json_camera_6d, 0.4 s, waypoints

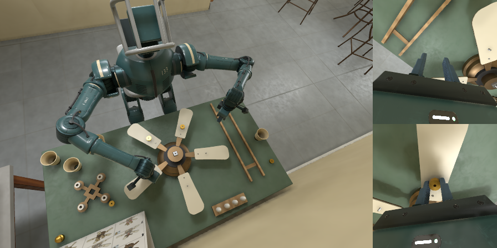R -188 261 869, -11 42 90, -88 -47 11, 25. L 194 -38 963, -10 42 90, -54 73 -41, 40. Base. Camera 1024, 11 -42 -90
{"right": {"position": [-0.188, 0.261, 0.869], "rotation": [-0.469, 0.777, -0.420, -0.877, -0.467, 0.114], "gripper": 0.025}, "left": {"position": [0.194, -0.038, 0.963], "rotation": [0.832, 0.532, -0.156, -0.545, 0.732, -0.408], "gripper": 0.040}, "base": [0.000, 0.000, 0.000]}

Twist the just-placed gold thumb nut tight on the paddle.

{"right": {"position": [-0.188, 0.262, 0.870], "rotation": [-0.985, 0.082, -0.154, -0.139, -0.903, 0.408], "gripper": 0.000}, "left": {"position": [0.194, -0.038, 0.962], "rotation": [0.832, 0.532, -0.156, -0.545, 0.732, -0.408], "gripper": 0.040}, "base": [0.000, 0.000, 0.000]}
